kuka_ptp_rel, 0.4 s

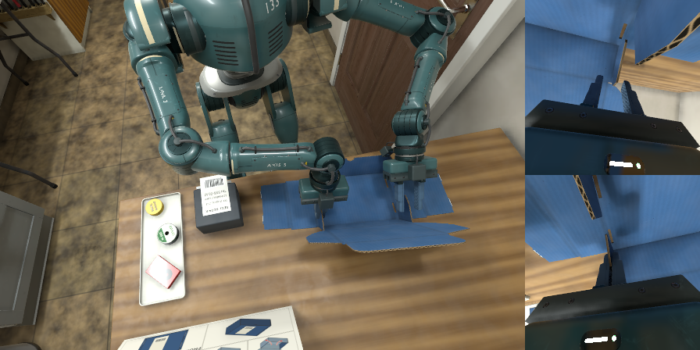R joints 80 2 -92 76 63 -85 90, 517 45 855, 29 -7 -95, 25 97 0, 2. L joints 58 60 -72 106 36 -42 47, 583 258 882, 76 -18 -62, 24 97 2, 34. Torso joints 361. Base. Camera 691 -132 1544, -44 9 -90, 32 94 -6

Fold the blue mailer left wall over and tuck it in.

R: PTP_REL {A1 0.97, A2 -2.44, A3 -11.13, A4 10.60, A5 -17.51, A6 -2.56, A7 18.21}
R: GRIP(0.3)
L: PTP_REL {A1 7.09, A2 3.98, A3 -2.96, A4 1.73, A5 17.24, A6 -1.47, A7 -19.36}
L: GRIP(62.0)
SET_torso({t1 -1.8})
